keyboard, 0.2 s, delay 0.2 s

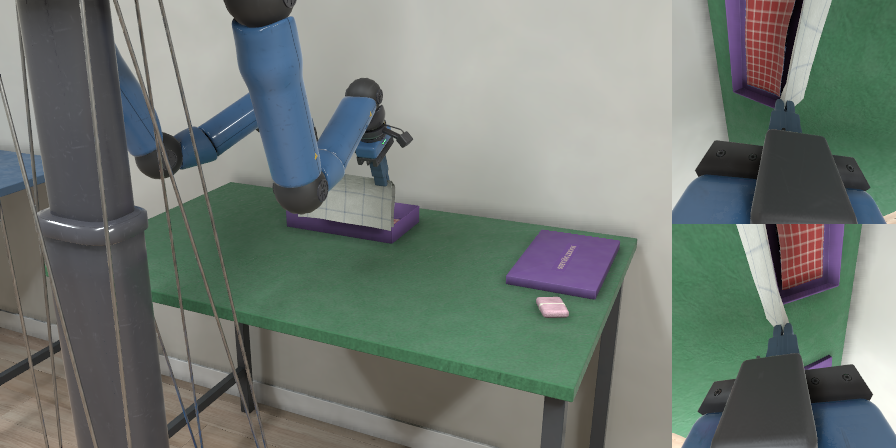R 93 492 1661, 18 92 34, 44 -38 81, 2. L -82 490 1756, 19 92 34, -44 39 -81, 2. Base. Camera 667, -1 34 94, 100 2 0

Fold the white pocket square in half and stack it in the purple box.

R> d12 r1 w44 i1 l1 x2 L> d13 r1 w44 i1 l1 x2
